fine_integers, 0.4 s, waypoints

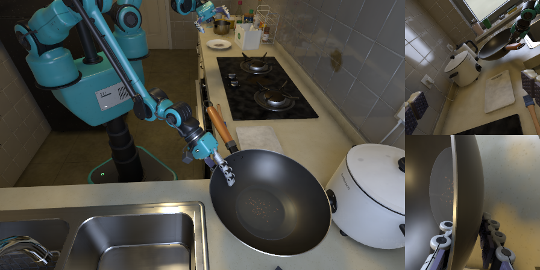R 799 -42 98, 77 5 -63, -63 -5 -78, 18. L 350 426 368, 85 -50 -13, -51 -75 -43, 116. Camera 1004 -410 656, -49 56 -67, 75 66 1
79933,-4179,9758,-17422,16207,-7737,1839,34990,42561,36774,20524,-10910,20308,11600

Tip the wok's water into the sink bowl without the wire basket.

75177,-3170,10404,-15474,17863,-8787,0,34873,42581,36801,20514,-10910,20322,11600
